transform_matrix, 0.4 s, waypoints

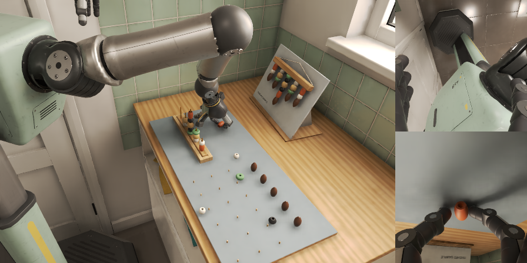R 486 -472 31, 43 -12 -90, 31 95 2, 22, tips 0 -22 145, 23 100 131, 0 17 146, -23 102 129. L 225 -168 481, -21 3 -98, -82 -55 16, 126, tips 0 76 145, 23 -74 147, 0 -74 147, -23 -74 147. Camera -410 -705 728, 73 27 -63, 35 -94 1
right matrix: -0.851 0.307 0.427 0.486 0.283 0.951 -0.122 -0.472 -0.444 0.017 -0.896 0.031; gripper: 0.022; thumb: 0.000 -0.022 0.145; index: 0.023 0.100 0.131; middle: 0.000 0.017 0.146; ring: -0.023 0.102 0.129
left matrix: 0.530 -0.820 -0.215 0.225 -0.836 -0.548 0.029 -0.168 -0.142 0.164 -0.976 0.481; gripper: 0.126; thumb: 0.000 0.076 0.145; index: 0.023 -0.074 0.147; middle: 0.000 -0.074 0.147; ring: -0.023 -0.074 0.147

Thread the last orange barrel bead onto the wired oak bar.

right matrix: -0.852 0.305 0.427 0.488 0.285 0.952 -0.111 -0.471 -0.440 0.027 -0.898 0.031; gripper: 0.001; thumb: 0.000 -0.014 0.145; index: 0.023 0.102 0.129; middle: 0.000 0.012 0.146
left matrix: 0.531 -0.819 -0.216 0.226 -0.835 -0.549 0.029 -0.169 -0.143 0.165 -0.976 0.481
